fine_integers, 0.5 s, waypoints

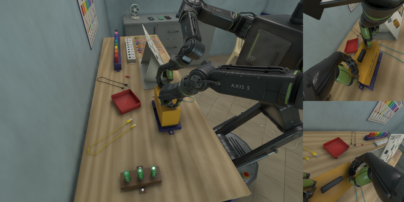R 509 -69 139, 11 11 -99, 58 -81 -2, 23, tips 15 28 124, 24 65 126, 6 66 126, -10 40 66, -21 40 59. L 510 68 141, -10 -12 -99, -75 66 0, 23, tips 16 -28 124, 24 -66 125, 7 -66 126, -10 -40 66, -21 -40 59. Base. Camera 671 503 566, -13 -73 -67, -98 18 0
50912,-6871,13907,-29174,-9321,-2183,2259,1498,2764,12444,2393,6494,12567,647,6551,12559,-978,4048,6556,-2117,3953,5902,51028,6829,14108,12288,-27294,1067,2300,1553,-2786,12433,2378,-6572,12510,668,-6598,12569,-978,-4005,6607,-2149,-3957,5939,0,0,0

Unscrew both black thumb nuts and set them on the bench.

50907,-6862,13973,-27920,-12212,-2175,334,1787,5476,11406,2172,5133,12068,543,5177,11968,-976,4050,6111,-2022,3955,5554,51062,6802,14101,12298,-27267,1091,372,1737,-4954,11716,2229,-5645,12200,592,-5488,12085,-975,-4004,6117,-2101,-3957,5630,-4,30,2
